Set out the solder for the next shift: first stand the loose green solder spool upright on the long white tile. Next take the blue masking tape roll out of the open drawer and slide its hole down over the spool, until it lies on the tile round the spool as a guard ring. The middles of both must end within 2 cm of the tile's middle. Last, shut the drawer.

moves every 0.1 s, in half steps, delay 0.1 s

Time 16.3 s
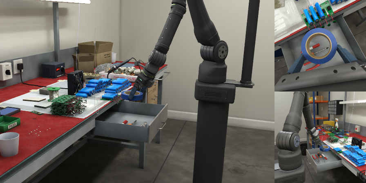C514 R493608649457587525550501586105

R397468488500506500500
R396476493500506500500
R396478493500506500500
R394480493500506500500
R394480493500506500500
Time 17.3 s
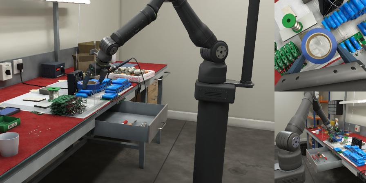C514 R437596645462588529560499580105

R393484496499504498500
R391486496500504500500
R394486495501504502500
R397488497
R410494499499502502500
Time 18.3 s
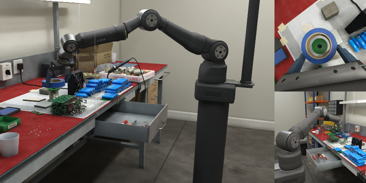C514 R399595644464588530563500578105

hold
hold
R500508500
R500520500
R500536500
R500548500
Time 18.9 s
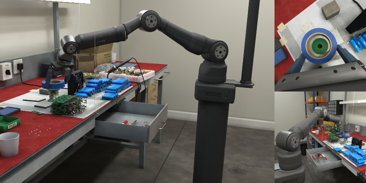C514 R398598644463588530563500578105

R500556500
R500556500
R500548500
R500538500
R500528500
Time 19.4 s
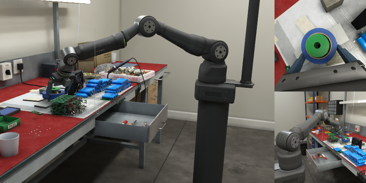C514 R398612644463588530563500578105

R500516500
R500508500
hold
hold
R500500500500500500500
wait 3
R500500500500500500510
hold
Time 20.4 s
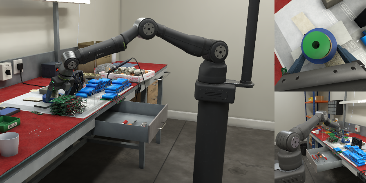C514 R398615644463588530563500578105

hold
hold
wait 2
R503492497
R510482493
R521460486
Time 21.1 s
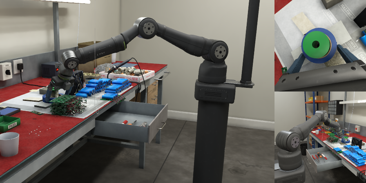C514 R399613643463588530563500578110

R533442478
R555434474500498500500
R574440476501496502500
R590454480502494501500
R600472479502492501500
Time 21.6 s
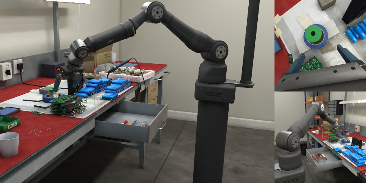C514 R415598637461587529560500580110

R603486483502492501500
R607492481502492501460
R606500484504492499460
R608506483504492499460
R602512485504492499460
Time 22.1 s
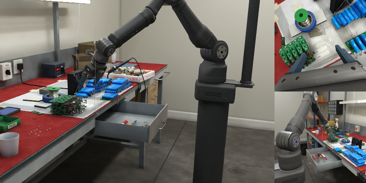C514 R443597633457586528554499584078

R606518486504492499460
R604524486504492499460
R606526486506490498461
R602528487506490498500
R599530488504490499500
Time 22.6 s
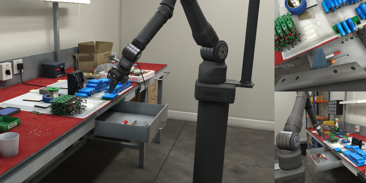C514 R472603629455585528546495588000

R599532490503490497500
R601534489503490497500
R603534489505490496500
R599534490505490496500
R601536489503490497500
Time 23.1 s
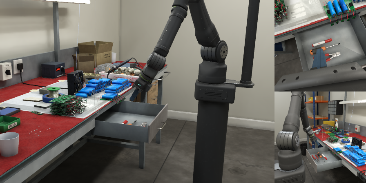C514 R498611626454584527538491592000

R602538491503490497500
R602542491503490497500
R598546493503490497500
R590552495503490497500
R585564498505488496500
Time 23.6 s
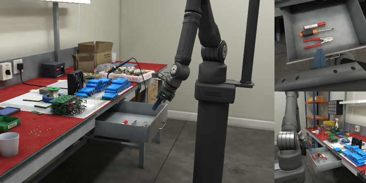C514 R525623624453584525528487595000

R570578503505488496500
R554588507505490496500
R538588510505492496500
R524578510503494497500
R512556507
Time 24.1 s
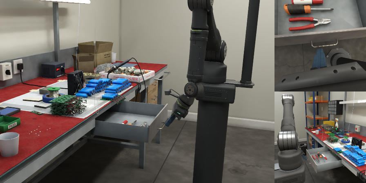C514 R538645626453584525520482596000

R505536503
R502518499499500498500
hold
hold
hold
R488498503
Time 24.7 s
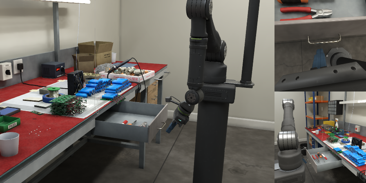C514 R539649626453585525519482596000

R475496507501500502500
R460494514
R449496517503500503500
R428498523504500507500
R407498531505500511500
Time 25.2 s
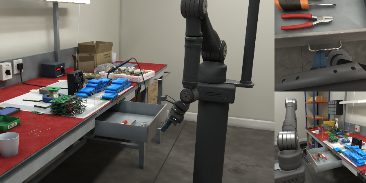C514 R530649629452584526520481596000

R392498536508500514500
R390498536508500514500
R386498537508500514500
R388498537508498514500
R388498537508498514500
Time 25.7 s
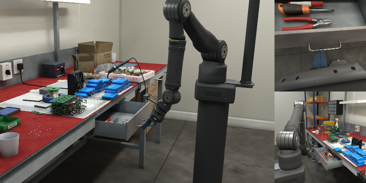C514 R502649638443576531522478595000

R389498534506500515500
R389498534506500515500
R397498532506500515500
R414498527506500513500
R437498518505500509500
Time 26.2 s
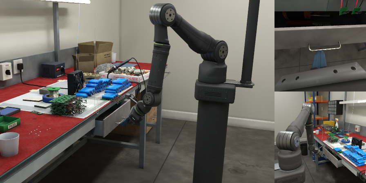C514 R476649647435567535525475594000

R460498512
R471498506
R478498504
R482498503501498504500
R486498502
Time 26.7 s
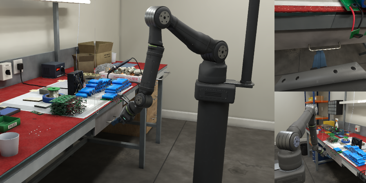C514 R468649650433565536525474593000

R488498501501500502500
hold
hold
R499498498
R513496494501498502540
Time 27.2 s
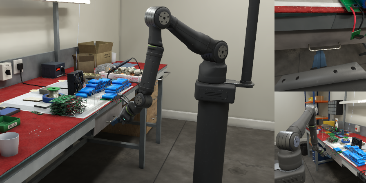C514 R468649650433565537526474593000

R541494484500498500540
R564490477500500500540
R572480475500500500540
R566472477500500500540
R547474484500500500540
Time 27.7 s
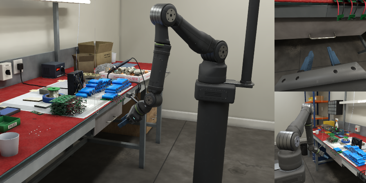C514 R483644645432564536525474593069

R529484492502500499540
R513492496502500499522
hold
R500500500
hold
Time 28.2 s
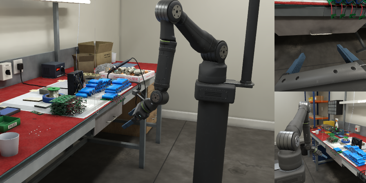C514 R487642643432564537525473593110

hold
hold
hold
hold
hold
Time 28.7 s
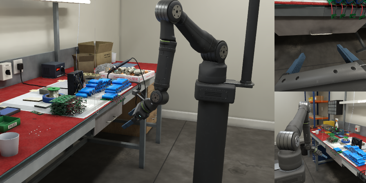C514 R487642643433564537525473593110

done
